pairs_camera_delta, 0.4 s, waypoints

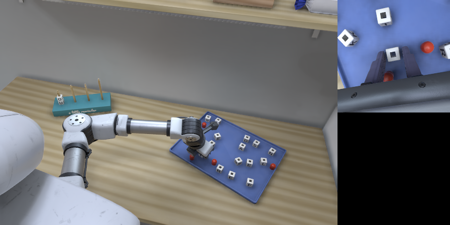R 132 160 1071, 26 47 84, 73 48 -49, 32. Base. Camera 867, 2 -73 -68

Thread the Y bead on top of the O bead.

position x=+0 y=+0 z=+0 rotation rx=+0.0 ry=+0.3 rz=+0.3 grip=-32
